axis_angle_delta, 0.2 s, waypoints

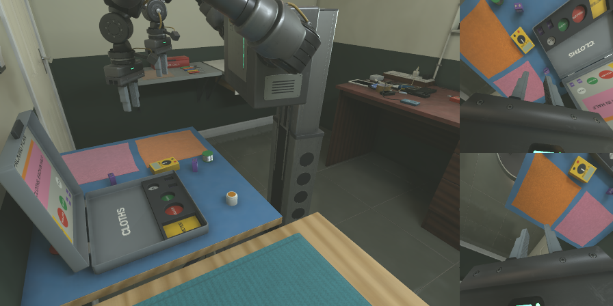R 372 -193 1093, -1 0 -100, 54 84 0, 32. L 478 74 1062, 0 0 -100, 55 84 0, 32. Base. Camera 399 891 1329, -23 -84 -49, -96 26 0

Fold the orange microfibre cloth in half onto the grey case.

right position: 0.5 -1.1 -4.4; rotation: 0.01 -0.05 -1.00 9.8
left position: -2.7 -2.1 -3.7; rotation: -0.04 0.01 -1.00 9.7
